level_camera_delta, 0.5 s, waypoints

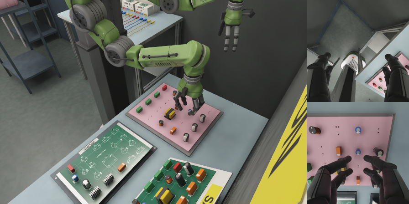R 122 621 577, -1 100 0, 78 1 -62, 28, tips 18 -22 146, 18 22 146, -18 22 147, -18 -22 146. L 329 490 882, 0 100 0, -5 0 -100, 126, tips 18 74 147, 18 -74 147, -18 -74 147, -18 74 147. Base. Camera 682, -2 71 70, 100 3 0

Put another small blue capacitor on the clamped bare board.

R506508505500501499501i500500500m500500500r500500500 L500500500500500500500 B500500500
